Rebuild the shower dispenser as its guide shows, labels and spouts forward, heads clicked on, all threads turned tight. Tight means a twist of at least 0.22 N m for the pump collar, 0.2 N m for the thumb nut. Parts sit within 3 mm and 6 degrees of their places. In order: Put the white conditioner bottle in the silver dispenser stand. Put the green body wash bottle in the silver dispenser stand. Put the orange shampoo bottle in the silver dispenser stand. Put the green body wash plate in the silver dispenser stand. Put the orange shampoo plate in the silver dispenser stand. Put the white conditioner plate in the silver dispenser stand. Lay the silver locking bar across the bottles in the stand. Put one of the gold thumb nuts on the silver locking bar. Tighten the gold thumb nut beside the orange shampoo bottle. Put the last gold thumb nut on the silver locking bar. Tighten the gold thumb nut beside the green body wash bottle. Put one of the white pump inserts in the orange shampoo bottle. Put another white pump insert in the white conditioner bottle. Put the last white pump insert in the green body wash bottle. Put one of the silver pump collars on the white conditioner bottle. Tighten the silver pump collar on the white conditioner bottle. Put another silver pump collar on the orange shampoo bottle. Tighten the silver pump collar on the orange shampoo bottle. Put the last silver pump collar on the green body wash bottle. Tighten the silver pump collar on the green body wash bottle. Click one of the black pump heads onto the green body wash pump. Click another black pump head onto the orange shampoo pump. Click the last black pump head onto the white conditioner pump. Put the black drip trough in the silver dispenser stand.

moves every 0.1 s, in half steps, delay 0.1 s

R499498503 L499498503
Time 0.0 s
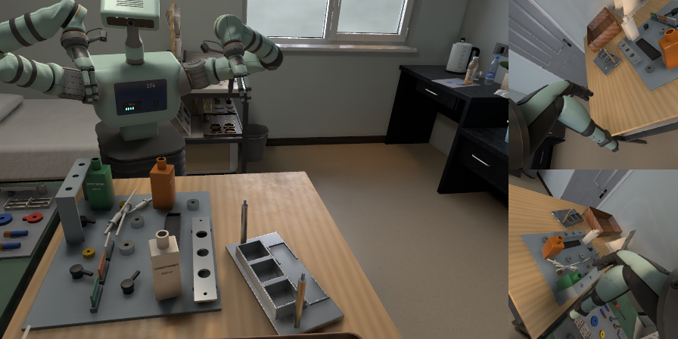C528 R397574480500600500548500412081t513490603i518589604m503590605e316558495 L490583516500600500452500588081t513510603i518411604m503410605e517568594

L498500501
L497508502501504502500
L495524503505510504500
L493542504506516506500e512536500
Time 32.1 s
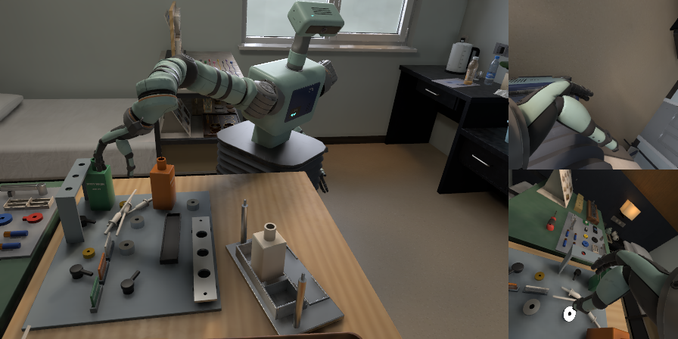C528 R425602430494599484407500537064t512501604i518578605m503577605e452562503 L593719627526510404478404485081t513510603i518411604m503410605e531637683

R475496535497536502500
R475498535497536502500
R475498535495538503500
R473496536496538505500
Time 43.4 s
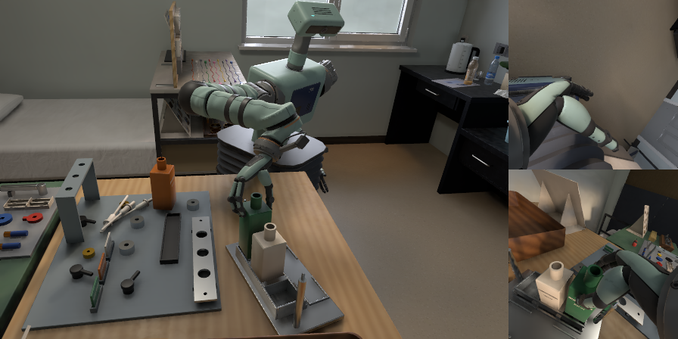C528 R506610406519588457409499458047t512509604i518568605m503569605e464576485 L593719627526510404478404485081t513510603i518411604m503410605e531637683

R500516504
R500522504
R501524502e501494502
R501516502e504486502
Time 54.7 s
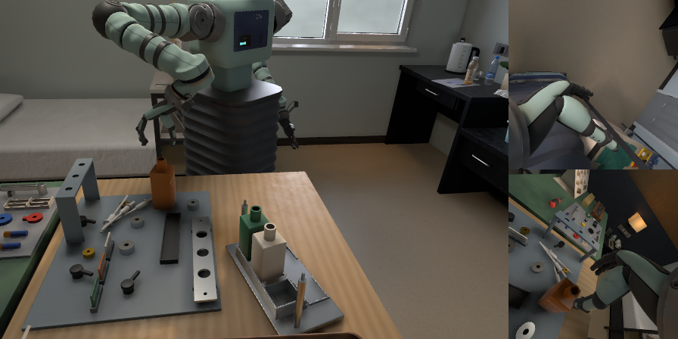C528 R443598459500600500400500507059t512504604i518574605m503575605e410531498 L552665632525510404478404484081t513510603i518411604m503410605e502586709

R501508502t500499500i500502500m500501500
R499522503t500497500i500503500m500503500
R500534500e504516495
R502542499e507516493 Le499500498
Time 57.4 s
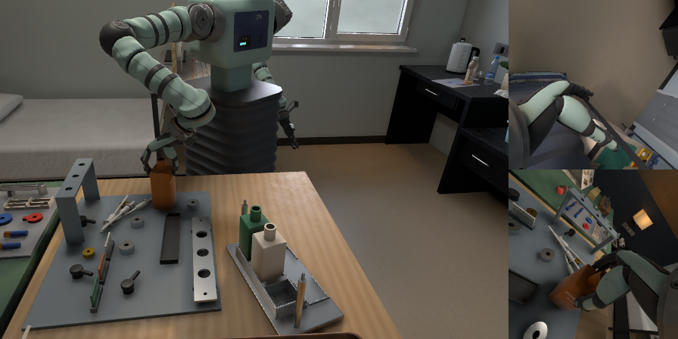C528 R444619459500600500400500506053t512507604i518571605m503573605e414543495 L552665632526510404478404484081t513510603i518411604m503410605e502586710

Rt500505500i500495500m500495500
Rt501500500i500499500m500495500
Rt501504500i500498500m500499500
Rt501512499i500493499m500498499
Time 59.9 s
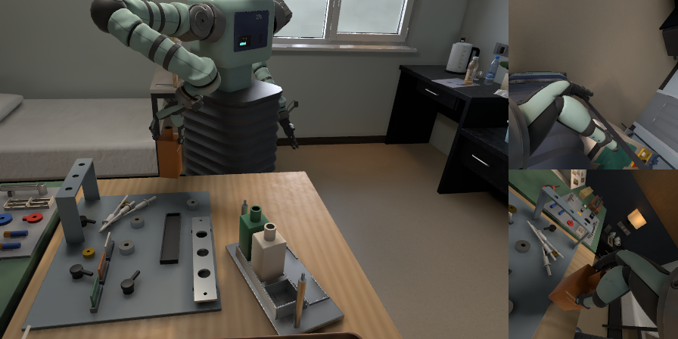C528 R447603476500600500400500505047t513510605i518569605m503569605e410528498 L551665633527510404478404484081t513510603i518411604m503410605e500586709

B495486531
B494482541
B492478550
B491474558
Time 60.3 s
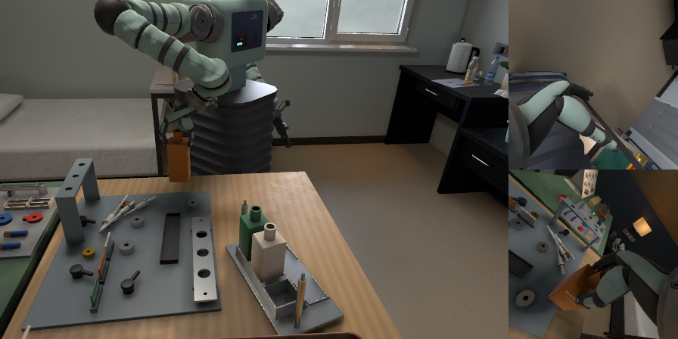C528 R456604468500600500400500493047t513510605i518569605m503569605e417528485 L541665636538510408480404482081t513510603i518411604m503410605e482586706

B491471565
Rt500520496 B490468570
B489466574
B489465577
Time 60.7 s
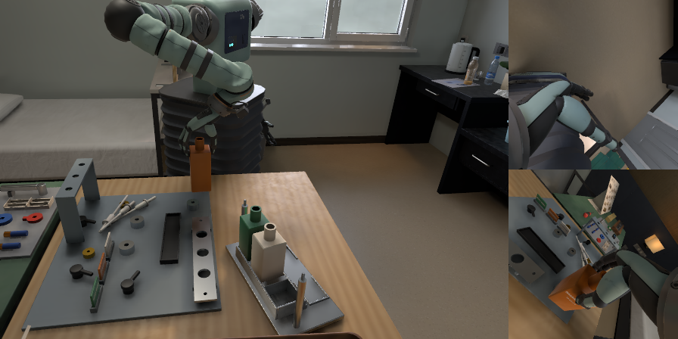C528 R475603457500600500404500472047t512510604i518569605m503569605e433528465 L522665639557509418484404478081t513510603i518411604m503410605e449586695

R502498499 B490465578
B490466578
B489466576
B489468572
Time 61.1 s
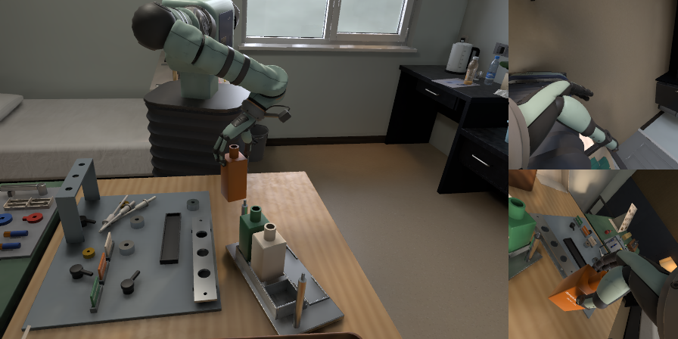C528 R498604450500600500413500450047t512510604i518568605m503569605e456528448 L501665638574510434490404475081t513510603i518411604m503410605e417586675

B490470567
B492473561
B492476553
B493480544
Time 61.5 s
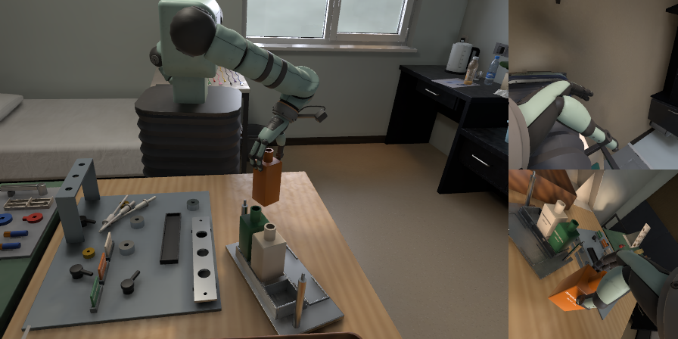C528 R517604448500600500424500435047t512510604i518568605m503569605e476528438 L485665633585510449495404473081t513510603i518411604m503410605e396586654

B495485535
B496489525
B498494514
hold
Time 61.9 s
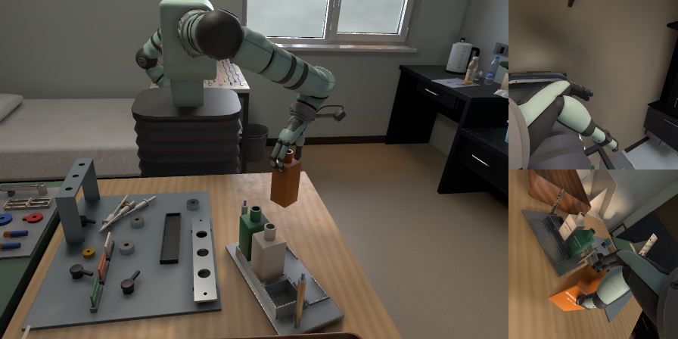C528 R526604448500600500430500429047t512510604i518568605m503569605e486528435 L479665630589510456497404473081t513510603i518411604m503410605e388586644

Rt502521497
hold
hold
hold
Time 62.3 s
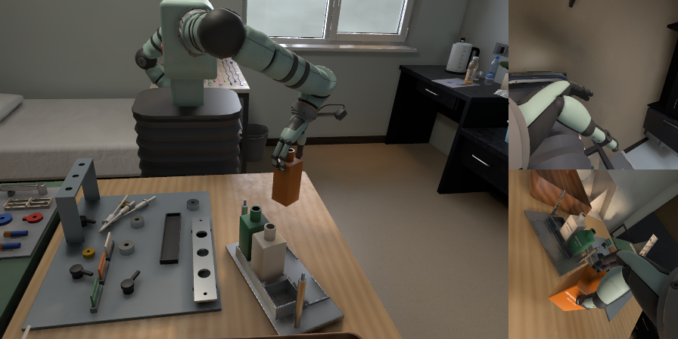C528 R526603449500600500430500429047t512510604i518568605m503569605e486528435 L479665631589510456497404473081t513510603i518411604m503410605e388586644

R501484497
R501468497500502500500
R500450496500504500500
R500434493500506500500
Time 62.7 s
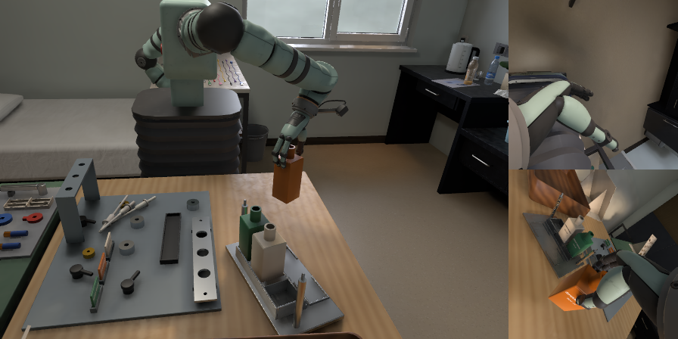C528 R526598447500600500429500430047t512510604i518568605m503569605e484522436 L479665630589510456497404473081t513510603i518411604m503410605e388586644

R498418482500508500500
R498412466498508501500
R495426439498510501500
R494448414500512500500
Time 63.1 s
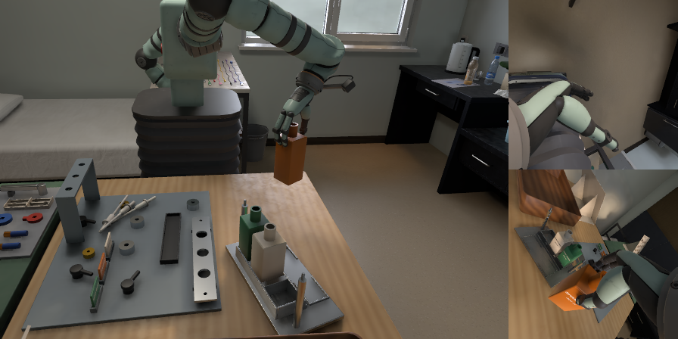C528 R526581439500600500424500435047t512509604i518568605m503569605e479507440 L479665631589510456497404473081t513510603i518411604m503410605e388586644

R493472398500512500500
R493488394498512501500
R492496392498512501500
R492498392498512501500
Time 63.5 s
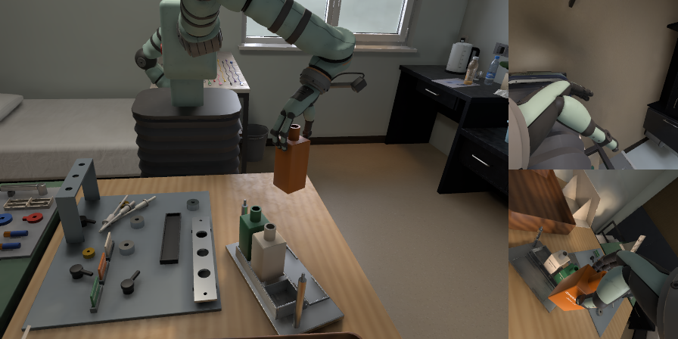C528 R524577416500600501418501442047t512509604i518568605m503569605e477503442 L479665630589510456497404473081t513510603i518411604m503410605e388586644

R492498392498510501500
R494500393497510499500
R494500393497512499500
R494504395498512501500
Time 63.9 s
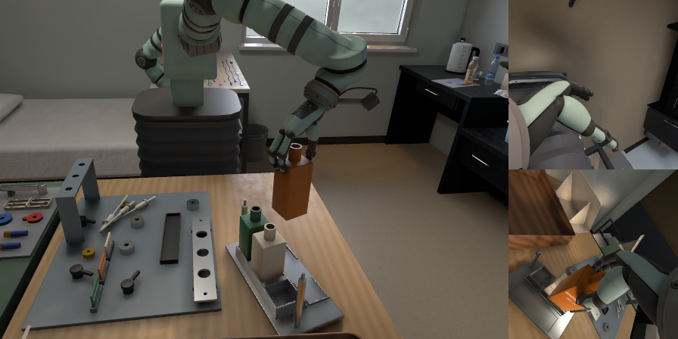C528 R522577392501600501414501450047t512510604i518568605m503569605e480512438 L479665630589510456497404473081t513510603i518411604m503410605e388586644

R493528413497510502500
R495558435496510500500
R499578465
R501588490498502501500
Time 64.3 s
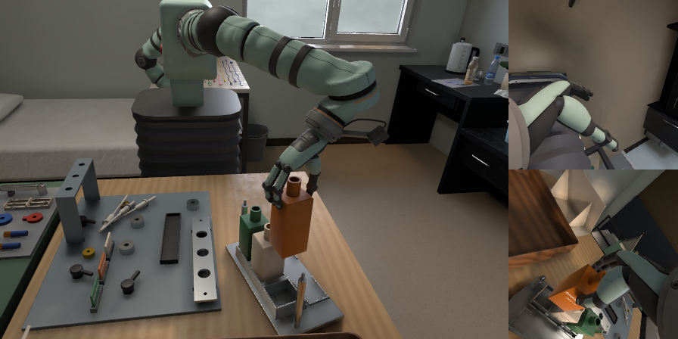C528 R521588376501600501410501456047t512510604i518568605m503569605e486530435 L479665630589510456497404473081t513510603i518411604m503410605e388586644

R501584502
R500572504
R500552504t503521497
R502534503
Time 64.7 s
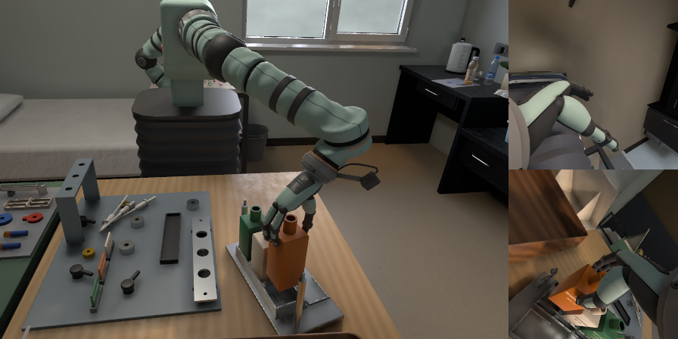C528 R521604376500600500410500456047t512510604i518568605m503569605e489540435 L479665631589510456497404473081t513510603i518411604m503410605e388586644

R501518502
R501506502
hold
hold
